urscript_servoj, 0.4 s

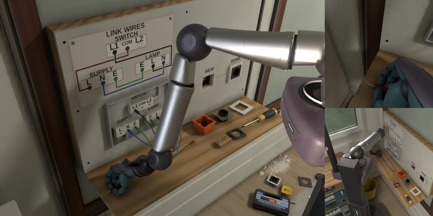R joints 15 94 23 79 16 -42 10, 638 36 -4, 34 37 -87, 73 -68 0, 0, tips 18 34 106, 19 56 107, 6 43 74, -10 40 66, -21 39 59. Torso joints 956. Base. Camera 381 665 802, 11 -81 -57, -99 -14 0
servoj([0.2682, 1.6374, 0.4074, 1.3866, 0.2799, -0.7245, 0.1676])
rq_move(254)
set_thumb([0.018, 0.034, 0.106])
set_index([0.019, 0.056, 0.107])
set_middle([0.006, 0.043, 0.074])
set_ring([-0.010, 0.040, 0.066])
set_little([-0.021, 0.039, 0.059])
set_torso([0.956])
set_base([0.000, 0.000, 0.0000])

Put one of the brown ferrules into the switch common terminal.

servoj([0.2710, 1.6069, 0.4089, 1.4191, 0.2924, -0.7270, 0.1638])
rq_move(255)
set_thumb([0.019, 0.049, 0.098])
set_index([0.021, 0.043, 0.100])
set_middle([0.006, 0.043, 0.070])
set_ring([-0.010, 0.040, 0.061])
set_little([-0.020, 0.040, 0.055])
